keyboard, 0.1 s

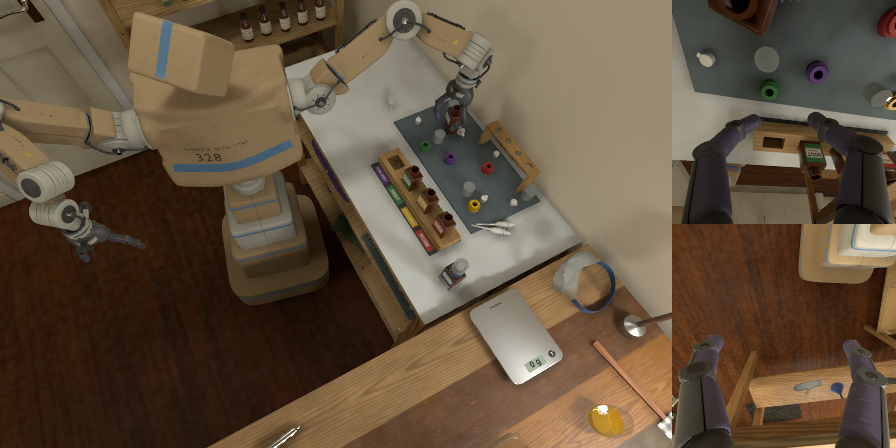R -619 960 380, 0 100 0, 97 0 25, 126, tips 0 -74 146, 0 74 147. L 351 989 849, -16 98 -15, 63 -2 -78, 50, tips 0 34 146, 0 -33 147. Base. Camera 1145, -1 90 43, 100 1 0

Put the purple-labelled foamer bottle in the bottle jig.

L> d12 f1 w17 e8 j1
